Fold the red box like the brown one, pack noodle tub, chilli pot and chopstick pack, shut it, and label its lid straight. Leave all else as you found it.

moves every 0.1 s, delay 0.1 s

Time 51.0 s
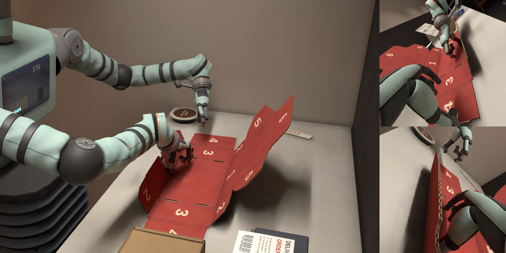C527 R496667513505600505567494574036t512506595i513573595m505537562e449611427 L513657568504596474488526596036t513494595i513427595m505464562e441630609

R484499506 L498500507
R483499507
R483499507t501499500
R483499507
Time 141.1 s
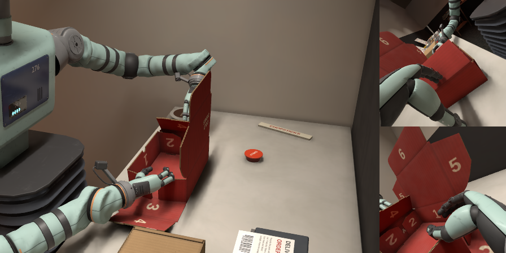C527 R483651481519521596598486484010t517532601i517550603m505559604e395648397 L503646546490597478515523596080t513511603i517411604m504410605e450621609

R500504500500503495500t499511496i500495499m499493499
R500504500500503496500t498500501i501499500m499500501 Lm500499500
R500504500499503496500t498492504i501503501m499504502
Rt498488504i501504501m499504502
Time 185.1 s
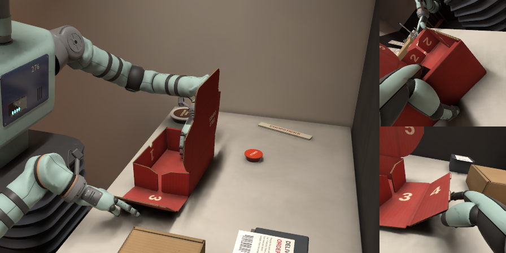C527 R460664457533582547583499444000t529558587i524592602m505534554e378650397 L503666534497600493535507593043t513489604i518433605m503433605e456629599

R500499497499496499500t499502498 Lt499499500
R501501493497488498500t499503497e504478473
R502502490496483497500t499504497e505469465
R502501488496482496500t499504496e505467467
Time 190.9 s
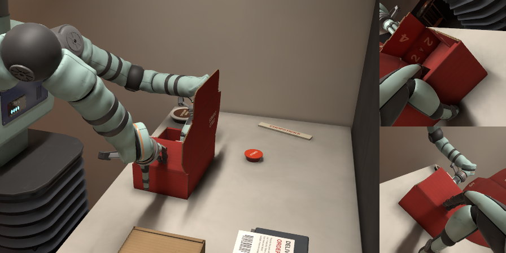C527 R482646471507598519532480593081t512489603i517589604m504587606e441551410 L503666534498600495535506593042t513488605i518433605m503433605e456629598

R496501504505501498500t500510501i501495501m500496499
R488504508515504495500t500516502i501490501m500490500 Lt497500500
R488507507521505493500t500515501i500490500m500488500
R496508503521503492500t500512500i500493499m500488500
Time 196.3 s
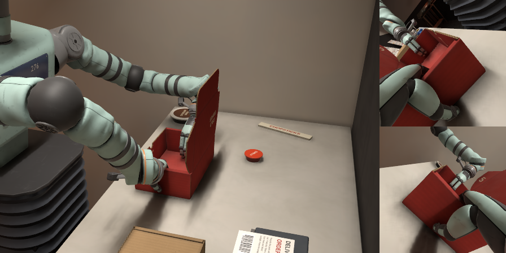C527 R484663482509596525532473591004t512530603i517547603m503548602e448573410 L503666534498600494535506593041t513489604i518435605m503435605e456629598

R499501501 Li500498500
Lt498499501m500499501
hold
Lm500497501
hold
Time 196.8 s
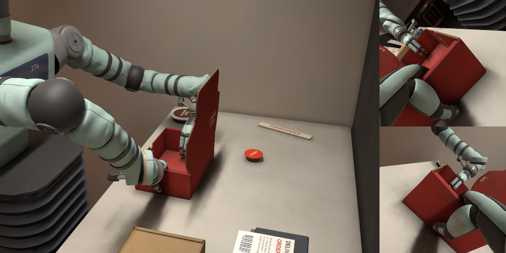C527 R484664482509596525532473591004t512531603i517547603m504548603e448574410 L503666534498600494535506593041t513488605i518433605m503435605e456629599

Lm500496500
R501500500501499500500t504527486i500486494m500495498
R504501500501498500500t503521491i500491497m500497500
R504502500500498500500t501515494i499495498m500499500
R502504501t500512496i498497499m500499500
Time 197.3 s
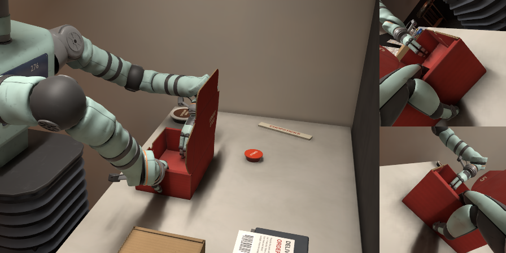C527 R485664482509596525530473591005t513531603i518547604m503549604e449572413 L502666534498600495535506593043t512488605i518433605m503433605e456629598

R501506501t500509497i500498499m500500499
R501508500t500507498i500498500m500500499 Lt500500499
R501510501499500500500t500505499i500499500m500501500
R501511501498500501500t500504499 Lm501499501
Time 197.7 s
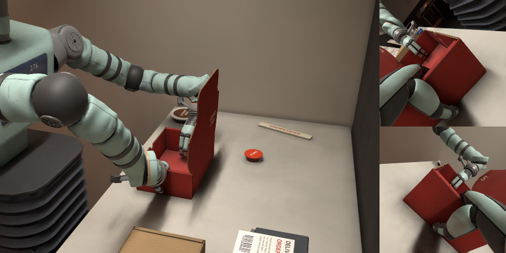C527 R486665482509597524530475592007t512529604i518549604m503550603e449573414 L502666534498600494535506593043t512489604i518433605m503432605e456629598

R500510501497499501500t501506499 Li500501500
R500511501496499501500t501505499 Lt500499501m500500501
R500513502495500502500i500499500
R500514502494500502500i500499500
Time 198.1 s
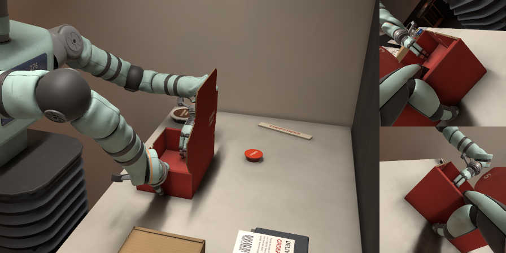C527 R486666482507598520530479593007t512530604i518549604m503550604e450571418 L502666534498600494535506593043t512489604i518434605m504433605e456629598

R501515503493500502500i500499500
R501516503493500502500t501505499 Lt501498500
R500514502494500502500
R502500501501500500500 L502501501500500500500
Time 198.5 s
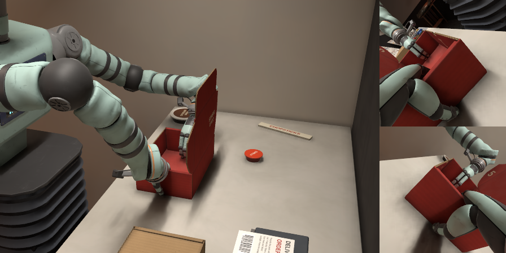C527 R486666482505599514531485594007t512530604i518549604m503550604e451568422 L502666534498600494535506593043t512489604i518434605m503434605e456629598

hold
Ri500498499m500499500
Lt499500501
hold
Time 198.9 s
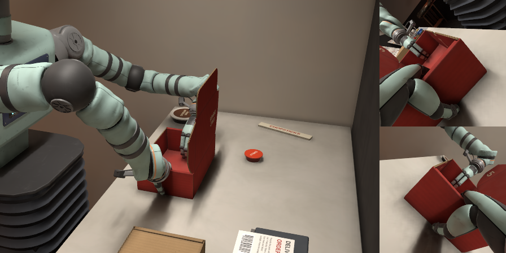C527 R487666483506599516531483594007t513530604i518549604m503550604e451568420 L503666534498600494535506593041t514487604i518434605m504433605e456629599

R499500501498499501500t500503499i500499500 Lt499501500
R501496503493499503500t500501500i500499500
R502491503489499504500t500499500i500501500m500501500 Lt499502500
R501483502491499503500t500499500i500502500m500502500
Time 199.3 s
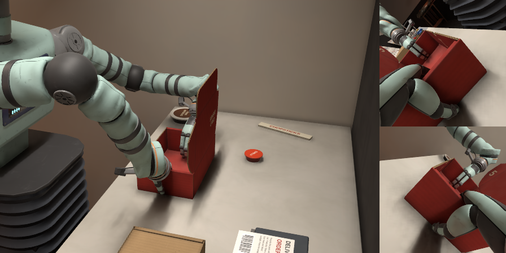C527 R487664483502600507530493595009t512527605i518549604m503550604e451561431 L503666534498600494535506593041t514487604i518434605m503433606e455629599

R500477501494499501500t500499499i500503500m500503500e494476521 Lt498502500m500500499
R499472501496499501500t500499499i500503500m500504500e492477508
R499467500498500501500t501493500i500508501m500508501e490475505 Lt498503500
R499464500498500501500t501486500i500514501m500513501e488473509 Lt498503500
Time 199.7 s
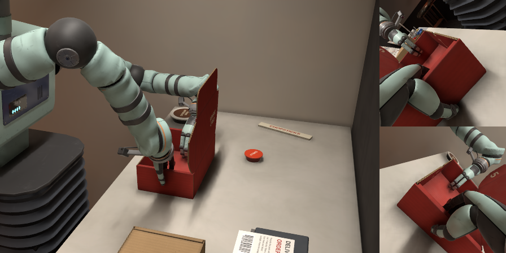C527 R487652483500600501529499596018t512524604i518554605m503555604e447550436 L503666534498600494535506593041t513488604i518434605m503433605e455629599

R499468501t501484500i500514501m500513501e488476508 Lt498503500
R499483500t500490500
R499495499500500500500t500497500
R500499499i500502500 Lt499504500
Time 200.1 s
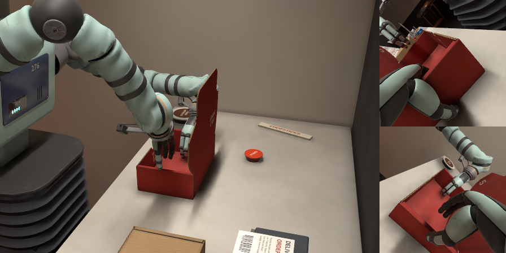C527 R487643484500600499529501596044t513510604i518567606m503567605e444543438 L503666534498600494535506593041t513487604i518434605m503433605e456629599

hold
L500498502500499500500
L501492505501495500500t498504501m500500501
L501481506502494500500t499501501
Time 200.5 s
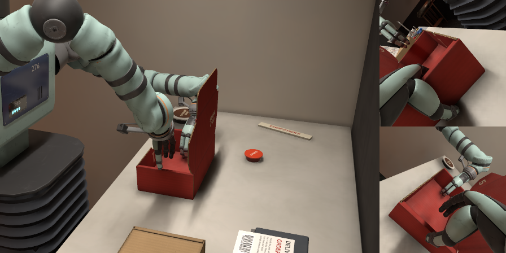C527 R488644484500600499529501596045t513511605i518568606m503568605e444543438 L504665535498600495532505595045t512491604i518434605m503433605e455628600

L500468504503496499500t500498500
L499459501503498499500t501497500
L499456499502500500500
L499462499502500500500
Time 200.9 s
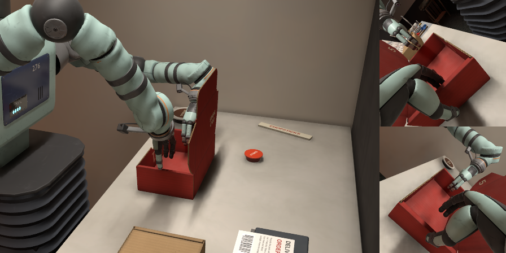C527 R488643484500600499529501596045t513511605i518568606m503568605e444543438 L504651537500600499528501596043t512489605i518434605m503433606e459618604

L499480499
L499494500
hold
hold
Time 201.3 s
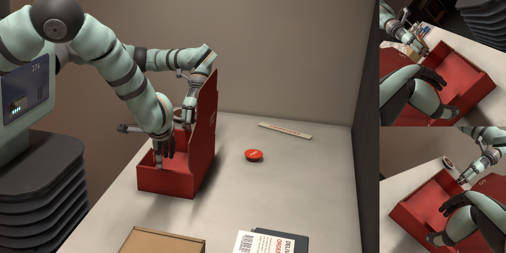C527 R488644484500600499529501596045t513511605i518568606m503568605e444543438 L504644537500600500528500596043t513489605i518434605m503433606e460614605

Li500498500
Lt500508500i500489499m500495499
Lt499523498i500473495m500481498
Lt499534490i500467490m500469493
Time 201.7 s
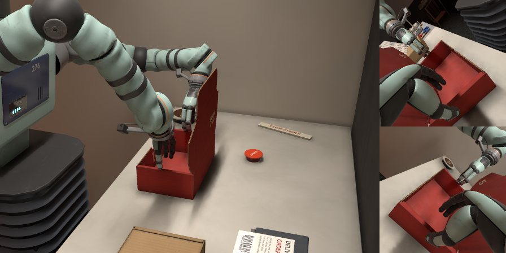C527 R488644484500600499529501596045t513511605i518568606m503568605e444543438 L504644537500600500528500596073t512504605i518415603m503421605e460614605

Lt500533485i500470487m500465487
Lt500521486i500481489m500477489
Lt501510491m500486491
Lm500494496
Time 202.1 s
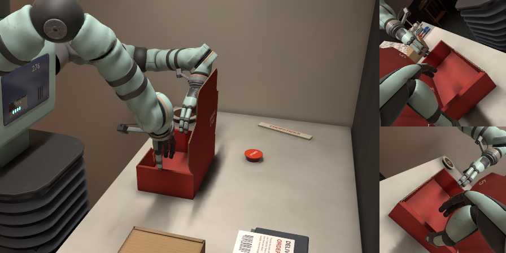C527 R488644484500600499529501596045t513511605i518568606m503568605e444543438 L504644537500600500528500596080t513530590i518390590m503391592e460614605

hold
R497498492500502500500 L498499506500496500500
R495497474500509500500 L497499522500485500500e479501517
R492495460500514500500 L495499535500475500500
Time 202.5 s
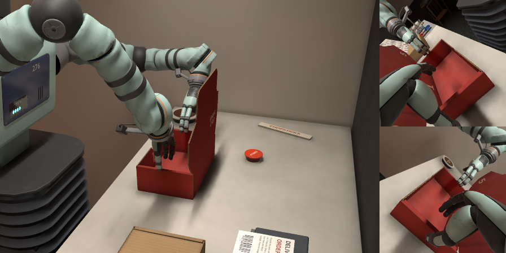C527 R486643476500600499538501593045t513511605i518568606m503568605e443541433 L504644544499600500513500599080t513531589i518390590m503389591e456614609

R490494455500515500500 L494499540500472500500
R491495454500516499500 L495500540500472500500
R492495455500516500500 L496500540501472500500e463495520
R492495455500515500500 L496500540501472500500
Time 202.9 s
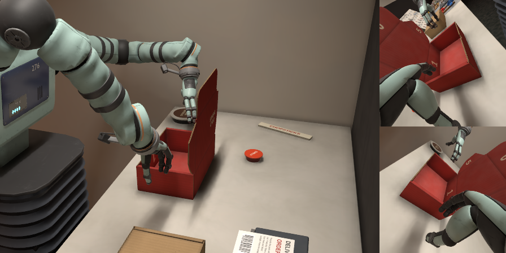C527 R483641459500600500557500582045t513511605i518568606m503568605e435540412 L502644560499600500474500597080t513531589i518390590m503389591e438611621

R492496455500515500500 L496500540501472500500
R491495455500516500500 L496500540501472500500
R491495456500516500500 L495500539501473500500
R493496463499513500500 L495500540501472500500e470503504
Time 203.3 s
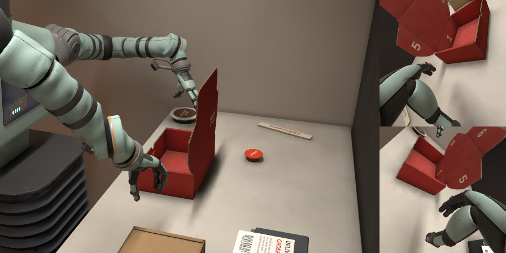C527 R479640437501600500577499564045t513511605i518568606m503568605e423540395 L501645580500600500432500574080t513531589i518390590m503389591e422609626

R496497480 L496500540501472500500
L496501540501472500500
R500500500500500500500 L496502541500472500500
L496501534500476500500
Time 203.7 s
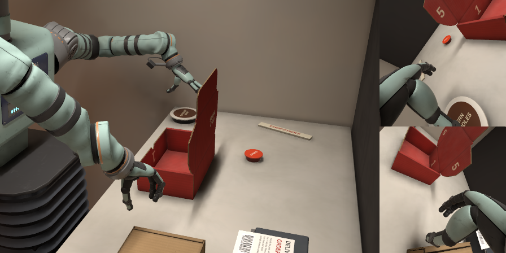C527 R478639434500600500579500562045t513511605i518568606m503568605e421540393 L500646596500600499410500543080t513531589i518390590m503389591e410610627

L497499517501488500500
L499499503501497500500
hold
L499498499
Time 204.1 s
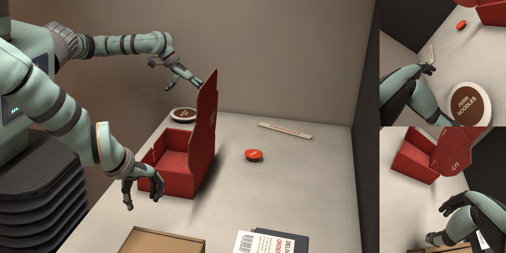C527 R478639434500600500579500562045t513511605i518568606m503568605e421540393 L500646601500600500405500533080t513531589i518390590m503389591e408610628

hold
R498498500
R497498499
R497498498
hold
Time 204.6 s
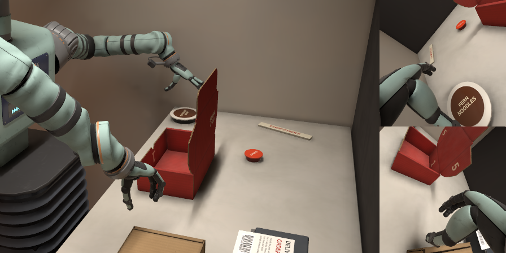C527 R478639433500600500579500562045t513511605i518568606m503568605e420540392 L500646601500600500406500533080t513531589i518390590m503389591e408610628

hold
L499514499
L499528499
L499531500
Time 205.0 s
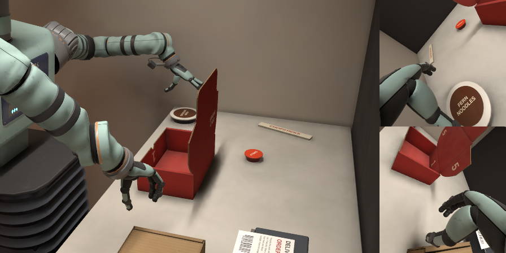C527 R478639433500600500579500562045t513511605i518568606m503568605e420540392 L500651601500600500406500533080t513531589i518390590m503389591e408613626

L499528500500499499500e498522491
L499524499
L498521500
L498515500
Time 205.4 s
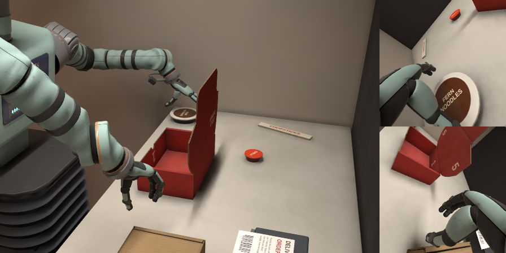C527 R478639433500600500579500562045t513511605i518568606m503568605e420540392 L500663601500600500405500532080t513531589i518390590m503389591e406621623

L499509499
L499504499
hold
hold
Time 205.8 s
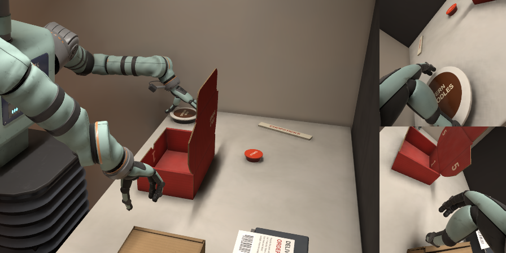C527 R478639433500600500579500562045t513511605i518568606m503568605e420540392 L500667601500600500405500532080t513531589i518390590m503389591e406623622

L499499500
Lt500497503i500504503m500503503
Lt500492507i500510507m500509507
Lt500488509i500513509m500513509
Lt500494506i500512508m500513508
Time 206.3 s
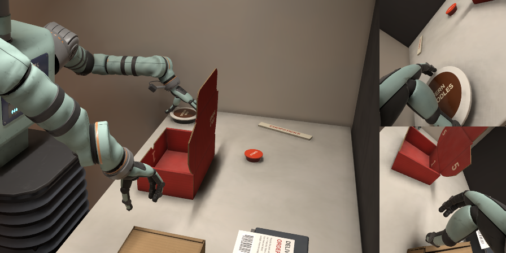C527 R478639433500600500579500562045t513511605i518568606m503568605e420540392 L500667601500600500405500532080t513529592i518396595m503395596e406622622

Lt500503497i500511507m500512507
Lt500501498i500501500m500499499
Lt500497501i500502500m500496497
Lt500494504i500501499m500496497
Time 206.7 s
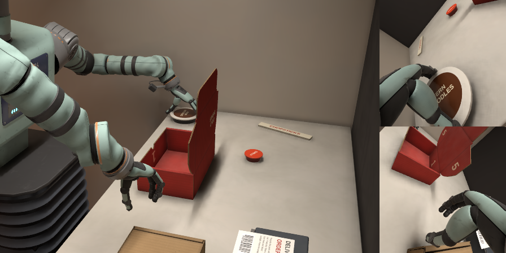C527 R478639433500600500579500562045t513511605i518568606m503568605e420540393 L500667601500600500405500532080t513529591i518401598m503404601e406623622

Lt500492506i500504502m500501501
Lt499494504
Li500505503m500502501
Lt499498501
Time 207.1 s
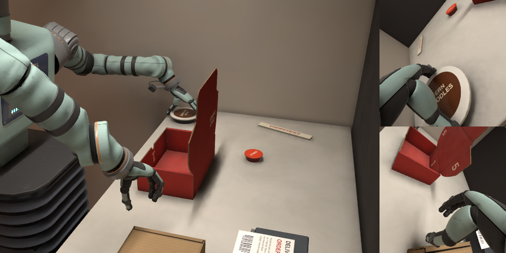C527 R478639433501600500579500562045t513511605i518568606m503568605e420540393 L500667601500600500405500532080t513523596i518400598m503403601e406623622

Lt499500500i499506503m500501500
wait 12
Lt500500499i500507503
hold
hold
hold
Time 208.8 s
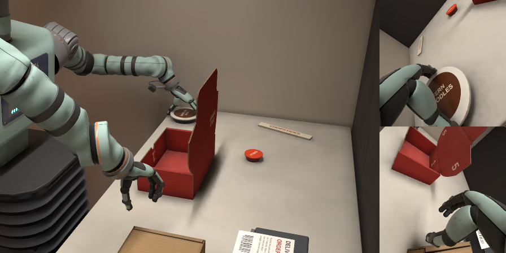C527 R478639433500600500579500562045t513511605i518568606m503568605e420540393 L500667601501600500405501532080t512523596i518401598m503404601e406623622

hold
L499495500
L499490500
L499485500
L499481500t500499501i499508504m500503502
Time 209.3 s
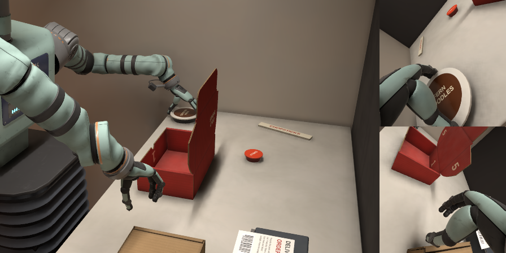C527 R478639433500600500579500562045t513511605i518568606m503568605e420540393 L500664601500600500405500532080t513521597i518405600m503404601e406620623

L499476499t500495503i500505503m500504502
L500472496t500494503i500505502m500504502
L502476480500502500500t500502500i500498500m500500501e511490504
L505482464500505500500t500498502i500500501m500502502e519494502
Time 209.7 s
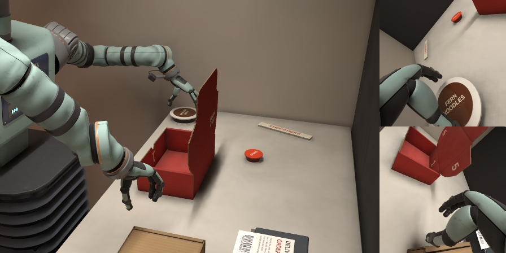C527 R478639433500600500579500562045t513511605i518568606m503568605e420540392 L500654597500600500406500533080t513517599i518410603m503408603e409615626

L505488466500504500500e519495501
L502494483500502500500t500496502m500503502
Lt500495503
L498498500t500494502i500504501m500501500
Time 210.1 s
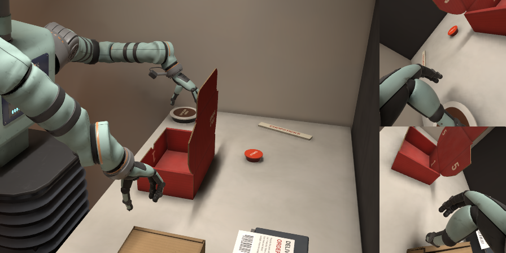C527 R478639433500600500579500562045t513511605i518568606m503568605e420540392 L502651588500600500407500537080t512514601i518410604m503410605e413613626

Lt500499500i500499499m500497498
L498499504t500507496i500491495m500491495
L497500511500499500500t500513493i500484491m500486492
L496500515500498500500t498515491i500482488m500487491
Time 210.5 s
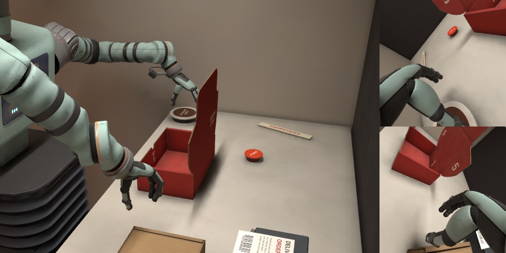C527 R478639433500600500579500562045t513511605i518568606m503568605e420540392 L502651590500600500407500537080t513516600i518407602m503405602e412613626

L496500515t499512491i500486490m500488490
L496500515500498500500t501507493m500492493
L496500515t502504495i500497497
L495501515501499500500
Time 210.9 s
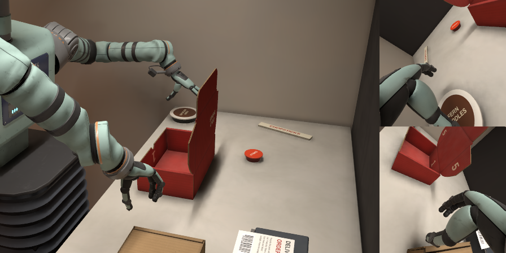C527 R478639433500600500579500562045t513511605i518568606m503568605e420540392 L500652598500600500406500534080t513530590i518390590m503390591e408614626

L496500515500498500500t500501499
L497499510
L498499504
hold
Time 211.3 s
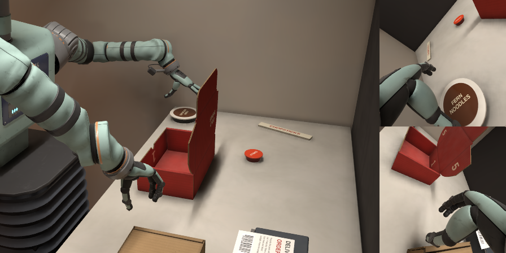C527 R478639433500600500579500562045t513511605i518568606m503568605e420540392 L499653602500600499405500532080t513531589i518390590m503390591e406614626

hold
L499512498501500500500
L499526498
L499526498e500520491
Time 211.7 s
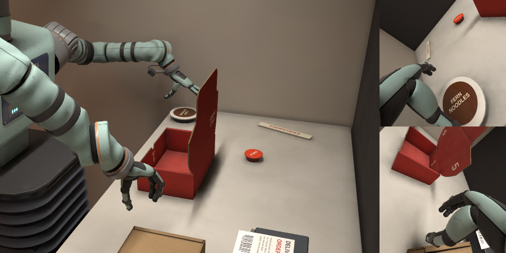C527 R478639433500600500579500562045t513511605i518568606m503568605e420540392 L499657602500600500405500532080t513531589i518390590m503390591e406617625

L499521499
L499516499501500499500
L499510499
L499504499
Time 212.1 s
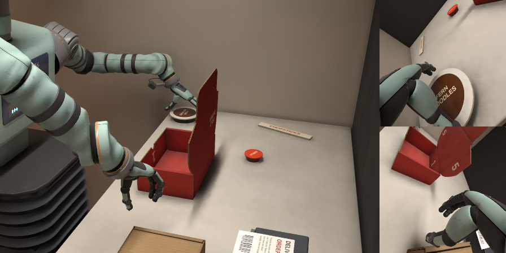C527 R478639433500600500579500562045t513511605i518568606m503568605e420540392 L500667602500600501405500532080t513531589i518390590m503390591e406623622

hold
hold
Lt500495505i500505505m500505505
Lt500490509i500511509m500511509
Lt500489509i500513509m500512509
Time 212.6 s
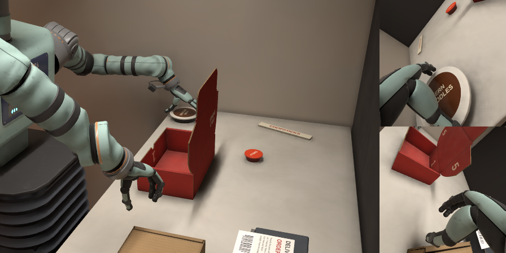C527 R478639433500600500579500562045t513511605i518568606m503568605e420540392 L500667602500600501405500532080t513529592i518395594m503394595e406623622

Lt500490507i500514509m500513508
Lt501499501i500506504m500507505
L499501500t501500499i500505502m500499499
Lm500496497
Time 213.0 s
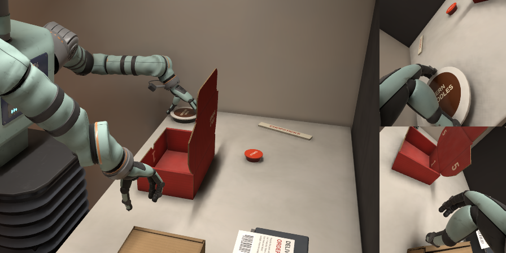C527 R478639433500600500579500562045t513511605i518568606m503568605e420540392 L500667602501600501405500532080t513525596i518399598m503405603e406623622

Lt499499499m500497497
hold
hold
Lt500498501
Li500503501
